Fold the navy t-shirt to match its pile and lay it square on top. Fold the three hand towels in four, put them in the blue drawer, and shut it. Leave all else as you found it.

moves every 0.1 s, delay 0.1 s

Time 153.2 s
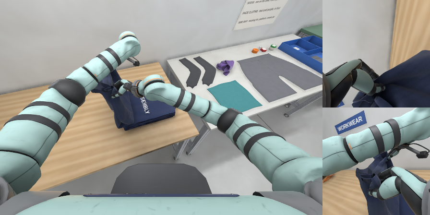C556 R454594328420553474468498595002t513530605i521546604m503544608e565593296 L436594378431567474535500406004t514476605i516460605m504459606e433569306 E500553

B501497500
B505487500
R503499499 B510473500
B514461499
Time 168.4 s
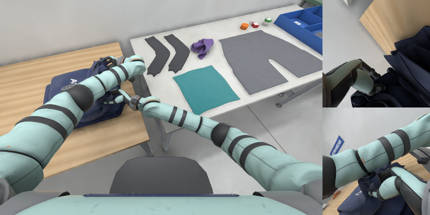C562 R446606313406507468467500595002t513530605i521546604m503544608e562607275 L427606363407509464536500407004t514477605i520461605m502459606e438580297 E500553

R505502500 L505501500
R506502500 L506502500
R507503500 L506502500
R507503500 L506502501
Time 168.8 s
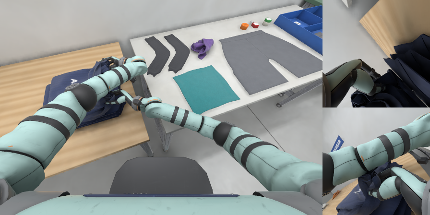C562 R448607313406507468467500595002t513530605i521546604m503544608e563606276 L428607363407509464536500407004t514477605i520461605m502459606e441579297 E500553

R506503500 L507502501
R506503500 L506503501
R506503500 L505502500
R504502500 L503500499
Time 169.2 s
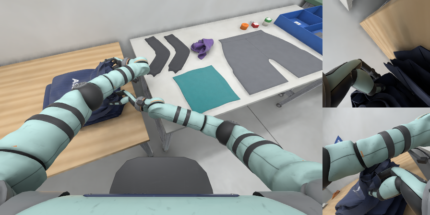C562 R451610314406507468468500595002t513530605i521546604m503544608e566606277 L431609365407509464536500407004t514477605i520461605m502459606e446579298 E500553

L502499499
hold
hold
hold
hold
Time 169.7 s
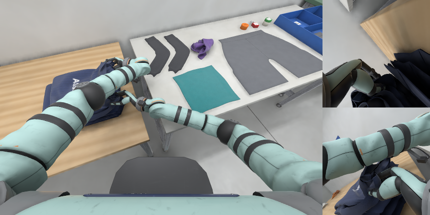C562 R451610314406507468467500595002t513530605i521546604m503544608e567605277 L432610365407509464536500407004t514477605i520461605m502459606e448578298 E500553

hold
Rt502525488i496490495m501490493 Lt500485496i497505498m501501499
R501498498t500505497i497504500m500507499 Lt499498498i498490501m500489500
Rt499487499i498516501m500519498 Lt499508499i499478501m500479500
Rt500481500i499519501m500520498 Lt499512499i499477500m501476500
Rt500479500i499518500m501516498 Lt500513500i498482499m501484499
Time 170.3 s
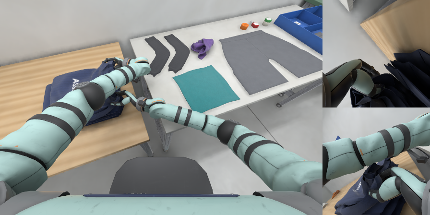C562 R451610314406507468467500595016t513526604i518555605m503555606e567605277 L432610365407509464536500407020t513479604i519448606m503445606e448578298 E500553

Rt500490500i499508500m500507499 Lt500506500i499490499m501493499
Rt500497500i500501500m500502500
Rt500501500 Li500499500
hold
hold
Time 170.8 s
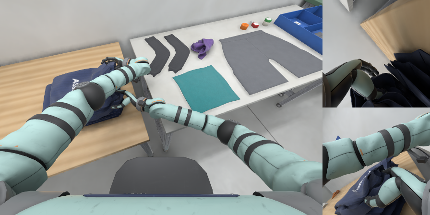C562 R451610314406507467467500595041t513513604i518566605m503566605e567605277 L432610365407509464536500407041t513488604i518434605m504434605e448578298 E500553

R501498499 L501498498
hold
R502499499 L501498498
R502499498 L501498498
R502498498 L501498499
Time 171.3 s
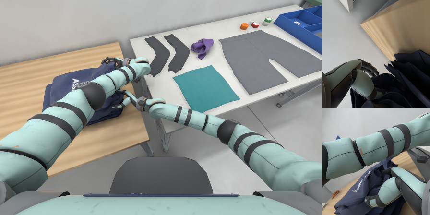C562 R452610314406507467467500595040t513513604i518566605m503566605e568605277 L432610365407509464536500407041t513488604i518435605m504434605e449578298 E500553

L501497499500500501500
L501497498
R502498498 L501498498
L501498498
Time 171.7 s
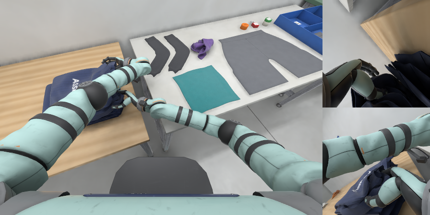C562 R452610314406507467467500595040t513513604i518566605m503566605e568605277 L432610366407508464536500407041t513488604i518435605m504434605e450578298 E500553

L501497499
R501499499
L501498498
hold
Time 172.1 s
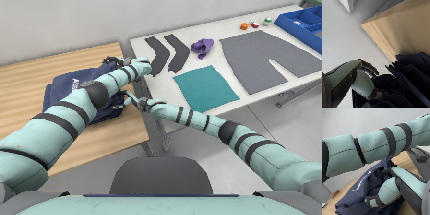C562 R453610314406507467467500595040t513513604i518566605m503566605e569605277 L433610366407508464536500407041t513488604i518435605m504434605e452577298 E500553

hold
hold
hold
L499497497
hold
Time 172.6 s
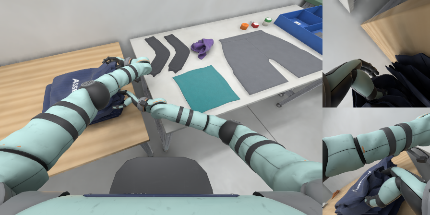C562 R453610314406507467467500595040t513513604i518566605m503566605e569605277 L433610366407508464536500407041t513488604i518435605m504434605e452577298 E500553

hold
L500497497
R501498499
R504497499 L503497499501500498500
